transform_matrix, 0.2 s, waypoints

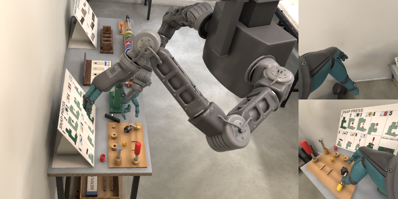R 323 -267 90, 2 59 -80, 100 -5 -1, 31, tips 15 15 124, 15 79 125, 7 44 74, -10 40 66. L 634 159 642, 0 0 -100, -100 0 0, 96, tips 15 12 123, 21 -106 124, 4 -106 125, -13 -107 122. Base. Camera 911 862 1319, -39 -65 -65, -90 42 12
right matrix: 0.049 0.999 0.020 0.323 0.803 -0.051 0.594 -0.267 0.594 -0.013 -0.804 0.090; gripper: 0.031; thumb: 0.015 0.015 0.124; index: 0.015 0.079 0.125; middle: 0.007 0.044 0.074; ring: -0.010 0.040 0.066
left matrix: 0.000 -1.000 0.000 0.634 -1.000 0.000 -0.001 0.159 0.001 0.000 -1.000 0.642; gripper: 0.096; thumb: 0.015 0.012 0.123; index: 0.021 -0.106 0.124; middle: 0.004 -0.106 0.125; ring: -0.013 -0.107 0.122
base: 0.000 0.000 0.000

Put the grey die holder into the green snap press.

right matrix: 0.188 0.979 0.080 0.324 0.780 -0.198 0.594 -0.264 0.597 -0.049 -0.800 0.084; gripper: 0.032; thumb: 0.015 0.014 0.124; middle: 0.006 0.044 0.074
left matrix: 0.000 -1.000 0.000 0.633 -1.000 0.000 0.000 0.160 0.000 0.000 -1.000 0.642
